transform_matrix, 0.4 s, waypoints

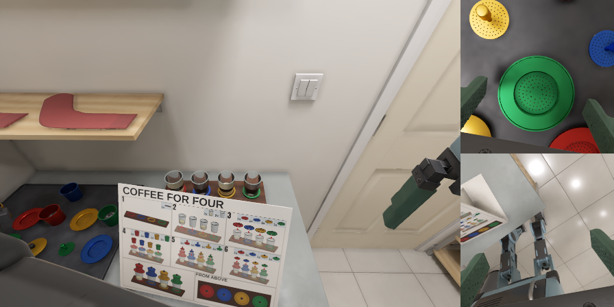R 299 -198 414, 0 0 -100, -14 -99 0, 110. L 205 782 39, -26 15 -96, 50 86 0, 104. Base. Head 15 40. Camera 134 22 620, 74 20 -64, 26 -97 0
right matrix: 0.990 -0.142 0.003 0.299 -0.142 -0.990 -0.001 -0.198 0.003 0.001 -1.000 0.414; gripper: 0.110
left matrix: -0.824 0.505 -0.256 0.205 0.483 0.863 0.146 0.782 0.294 -0.003 -0.956 0.039; gripper: 0.104
base: 0.000 0.000 0.000
head: 0.262 0.698

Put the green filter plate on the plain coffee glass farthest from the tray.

right matrix: 0.990 -0.142 0.002 0.300 -0.142 -0.990 -0.001 -0.198 0.002 0.001 -1.000 0.414
left matrix: -0.824 0.505 -0.256 0.206 0.484 0.863 0.146 0.783 0.294 -0.003 -0.956 0.020
head: 0.259 0.698
